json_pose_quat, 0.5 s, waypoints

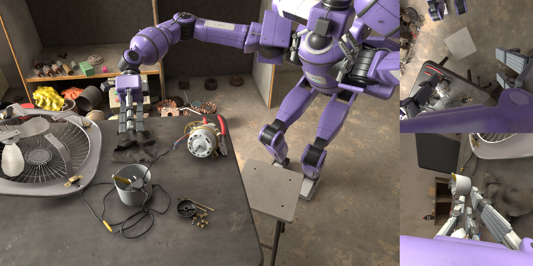R 827 -318 811, 65 65 -39, -28 -28 -92, 9. L 479 92 1006, 0 0 -100, 0 100 0, 128. Camera 1259 302 1433, -58 -46 -67, -62 78 0
{"right": {"position": [0.827, -0.318, 0.811], "rotation": [0.510, -0.772, 0.317, -0.209], "gripper": 0.009}, "left": {"position": [0.479, 0.092, 1.006], "rotation": [0.000, 0.000, 1.000, 0.000], "gripper": 0.128}}

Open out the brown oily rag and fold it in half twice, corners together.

{"right": {"position": [0.840, -0.304, 0.777], "rotation": [0.327, -0.868, 0.349, -0.131], "gripper": 0.040}, "left": {"position": [0.479, 0.093, 1.006]}}
